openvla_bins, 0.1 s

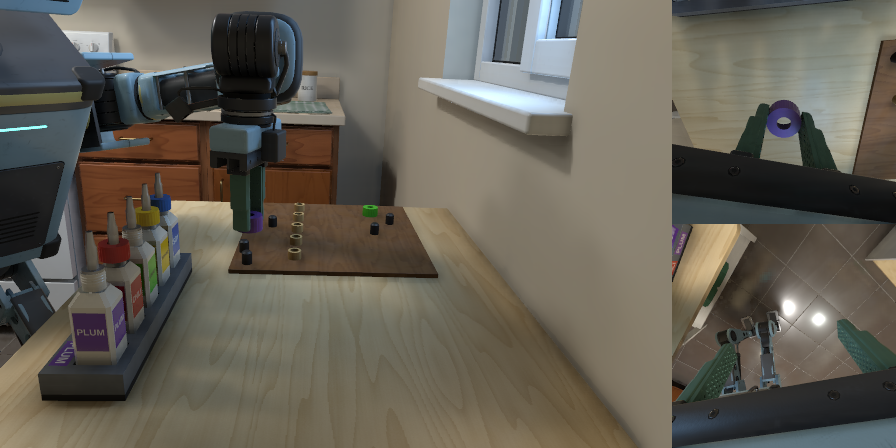R -544 -61 459, -4 95 32, -60 23 -76, 110. L -112 -10 676, -4 95 32, 26 -30 92, 33. Base. Camera 1153, 4 -95 -32

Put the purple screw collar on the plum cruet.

128 128 128 128 128 128 255 113 125 113 129 99 118 44 128 128 128
